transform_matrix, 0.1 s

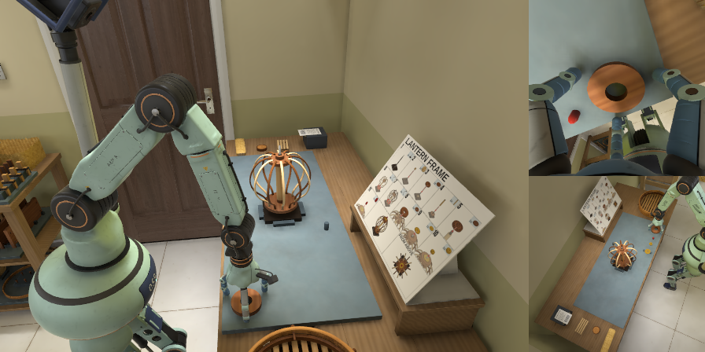R 370 -93 41, 0 -1 -100, -87 -49 1, 110, tips 0 -63 147, 54 32 146, -55 31 147. Base. Camera 408 -765 851, 4 85 -52, 100 -8 -5
matrix: 0.494 -0.870 -0.002 0.370 -0.869 -0.494 -0.009 -0.093 0.007 0.006 -1.000 0.041; gripper: 0.110; thumb: 0.000 -0.063 0.147; index: 0.054 0.032 0.146; middle: -0.055 0.031 0.147
base: 0.000 0.000 0.000

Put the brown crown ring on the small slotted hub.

matrix: 0.492 -0.871 0.000 0.370 -0.871 -0.492 -0.007 -0.093 0.006 0.003 -1.000 0.035; index: 0.055 0.032 0.146
